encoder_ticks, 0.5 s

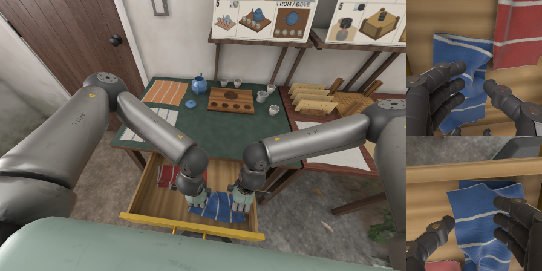R joints 88 25 -119 128 -67 -19 9, 324 -112 722, 0 0 -100, -100 -1 0, 48, tips 0 -34 145, 23 32 146, 0 32 147, -23 32 147. L joints 89 15 -116 133 -71 -29 23, 316 48 746, 16 -8 -98, 99 -4 16, 22, tips 0 21 145, 23 -19 147, 0 -19 147, -23 -19 147. Torso joints 654. Base. Camera 130 9 1374, 62 8 -78, 13 -99 0
3054,2336,694,3508,1286,1831,2153,48,0,-34,145,23,32,146,0,32,147,-23,32,147,3057,2215,728,3561,1245,1718,2309,22,0,21,145,23,-19,147,0,-19,147,-23,-19,147,654,0,0,2048

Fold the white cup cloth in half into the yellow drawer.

3054,2336,694,3508,1286,1831,2153,48,0,-34,145,23,32,146,0,32,147,-23,32,146,3100,2176,712,3524,1250,1813,2326,23,0,21,145,23,-18,147,0,-19,147,-23,-19,147,654,0,0,2048
